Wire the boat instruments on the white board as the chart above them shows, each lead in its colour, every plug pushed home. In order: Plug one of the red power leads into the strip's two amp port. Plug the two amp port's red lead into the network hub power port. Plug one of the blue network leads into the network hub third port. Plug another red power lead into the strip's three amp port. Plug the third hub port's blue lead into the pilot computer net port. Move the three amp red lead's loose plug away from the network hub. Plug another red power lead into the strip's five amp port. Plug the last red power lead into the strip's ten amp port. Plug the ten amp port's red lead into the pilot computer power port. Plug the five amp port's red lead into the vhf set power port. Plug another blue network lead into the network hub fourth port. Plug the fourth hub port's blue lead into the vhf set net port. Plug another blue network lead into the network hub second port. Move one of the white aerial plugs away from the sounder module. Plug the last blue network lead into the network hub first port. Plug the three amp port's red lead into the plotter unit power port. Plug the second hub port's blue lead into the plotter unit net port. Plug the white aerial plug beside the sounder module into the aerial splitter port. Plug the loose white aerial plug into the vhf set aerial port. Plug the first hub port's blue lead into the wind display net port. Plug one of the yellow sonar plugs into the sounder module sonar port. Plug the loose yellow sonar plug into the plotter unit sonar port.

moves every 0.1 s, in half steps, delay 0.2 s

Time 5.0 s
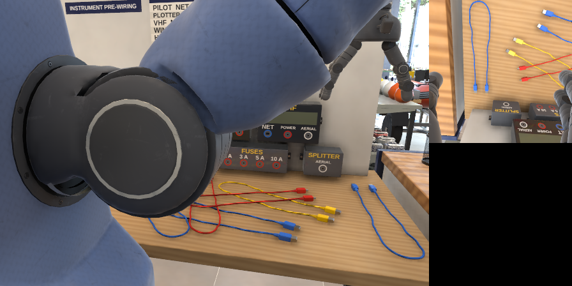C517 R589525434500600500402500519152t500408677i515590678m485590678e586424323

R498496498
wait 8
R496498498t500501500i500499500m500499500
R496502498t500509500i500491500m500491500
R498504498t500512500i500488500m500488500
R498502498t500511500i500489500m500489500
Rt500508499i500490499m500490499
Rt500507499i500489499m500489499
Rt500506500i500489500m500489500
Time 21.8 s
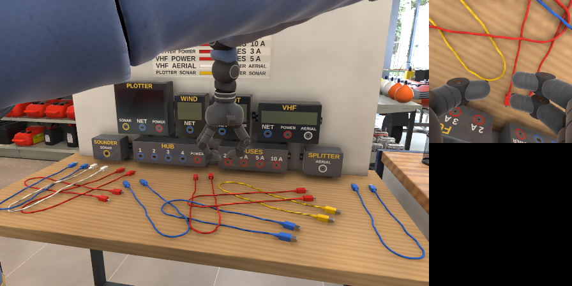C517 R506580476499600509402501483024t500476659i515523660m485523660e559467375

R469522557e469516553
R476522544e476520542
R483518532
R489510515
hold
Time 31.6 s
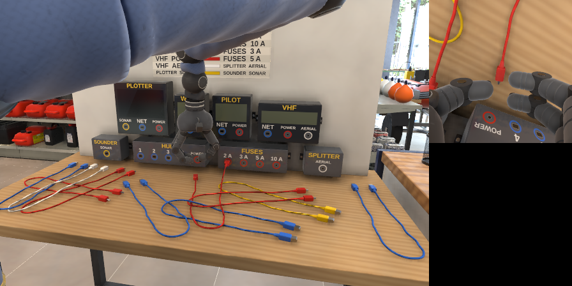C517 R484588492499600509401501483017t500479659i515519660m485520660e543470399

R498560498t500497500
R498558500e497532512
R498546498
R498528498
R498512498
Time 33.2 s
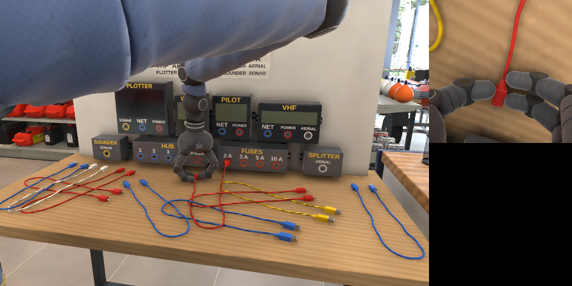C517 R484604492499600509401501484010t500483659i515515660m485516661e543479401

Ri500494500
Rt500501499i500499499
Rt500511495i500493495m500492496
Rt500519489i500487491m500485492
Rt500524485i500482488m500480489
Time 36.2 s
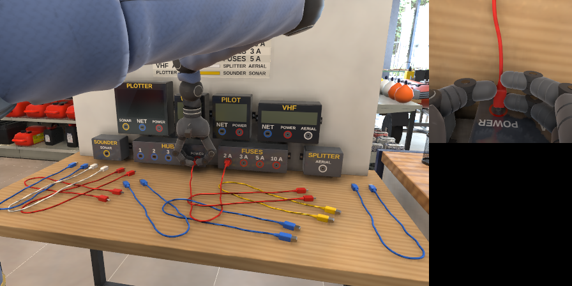C517 R482596505502600509402500520006t500484658i515509660m485515660e535477410

R499496506
R501496512e489500511
R501496516e489500511
R502496518e489502511
R501498516
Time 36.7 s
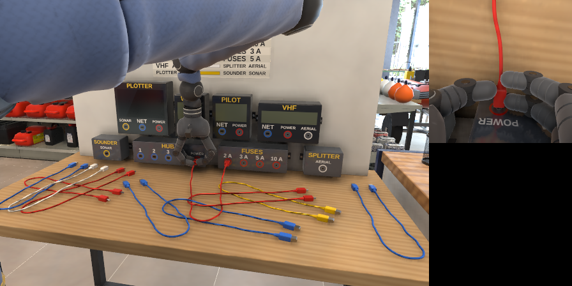C517 R482596506502600509402500520006t500484658i515509660m485515660e534477410

hold
R501498514
hold
hold
R501498506t500521486i500484490m500482490
R498498500t500512493i500494495m500490495
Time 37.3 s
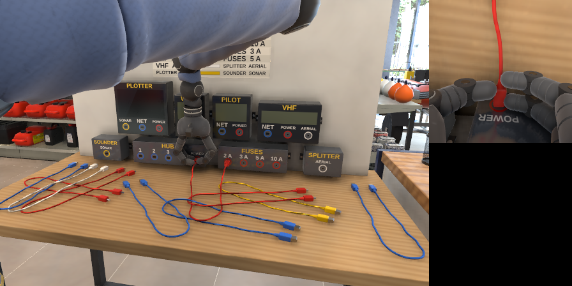C517 R483596507502600510402500520006t500484658i515509659m485515660e533477411

R498498498t500500498i500505499m500500499
R498494498t500496500i500510501m500504500
R495476492t500496501i500510502
R491456485498498500500t500496501m500503500
R471446468500484500500t500498501i500503501
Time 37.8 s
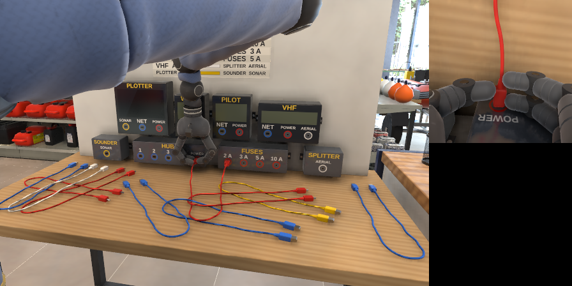C517 R482596507502599510402500520011t500482658i515513658m485517660e534477410

R448450456500466500500t500499500i500501500m500500501
R425462446500444498500t500501500i500499500e495468494
R413474443500428498500m500499500e488468501
R404484440500418498500e486476505
R405492442498416500500e489484507
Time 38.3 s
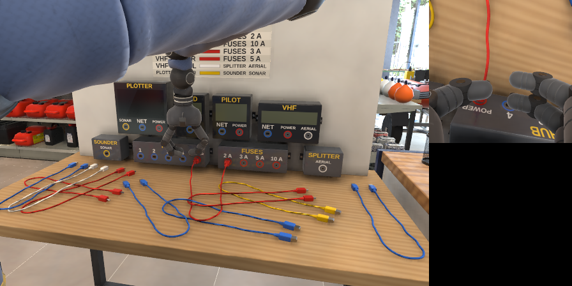C517 R473585499500599510400501496018t500479659i515520660m485519660e535469407

R413504445498424500500e483492514
R426514452498438500500e487500513
R442520461500458502500e489510513
R457522472500474502500
R477514484498486502500
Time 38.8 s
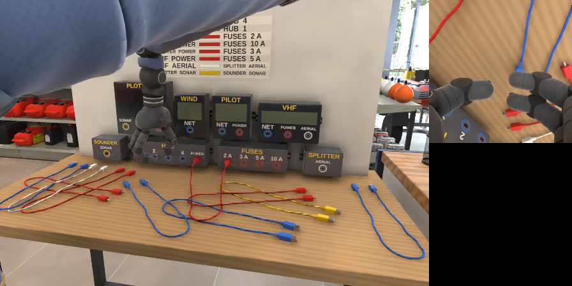C517 R450585485495600508426502433017t500480659i515519660m485519660e531464410

R491504493498496500500
R498496498500500500500
hold
R498500498t500496500i500504500m500504500
R496522498500492500500t500495500i500505500m500505500
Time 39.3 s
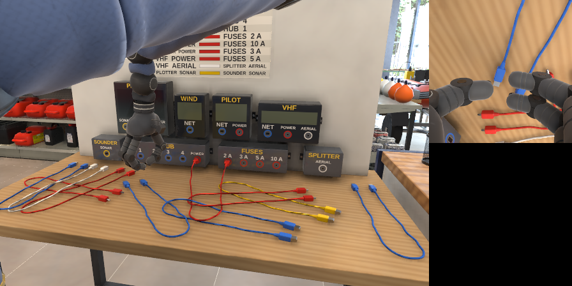C517 R444588481493600507435501424017t500480659i515519660m485519660e530465411

R494544499500482500500
R494556501500482500500
R496556500500486500500
R498546498500492500500e497528510
R498530496502496500500
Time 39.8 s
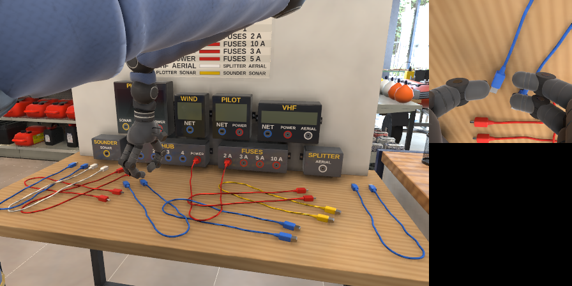C517 R444596481493600506442501418026t500475659i515524660m485524660e529470413

R496514496
hold
hold
R498496500
hold
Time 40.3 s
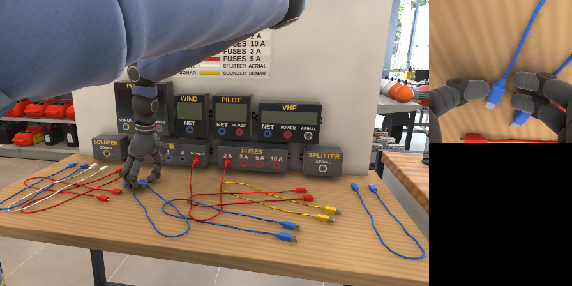C517 R443604481492599507445501416026t500475659i515524660m485524660e529474415

hold
R498498498500514500500t500506500i500495500m500495500
R498500500498528500500
R498500500498534500500i500495500m500495500
R498500500500532498500t500503500i500495500m500495500
R498500498500520498500t500502500i500495500m500495500
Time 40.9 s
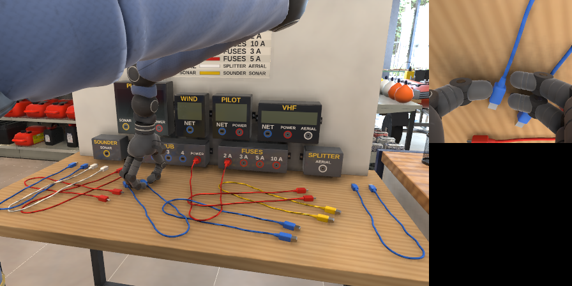C517 R443604481493600507435501424018t500480659i515520660m485520660e529475415

R498498498500508500500t500503500i500495500m500495500
Rt500503500i500495500m500495500
R498498498t500498500i500495500m500501500
Rt500504497i500496498m500496498
Rt500514492i500489494m500488494
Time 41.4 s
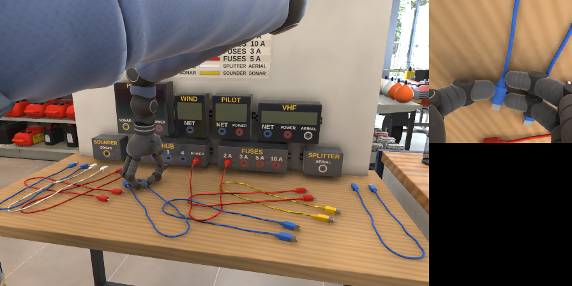C517 R444604481494600508426501433010t500482659i515514661m485515661e529477415

Rt500522486i500484489m500481489
Rt500523485i500482488m500480488
Ri500482489
Rt500523485
Rm500479488
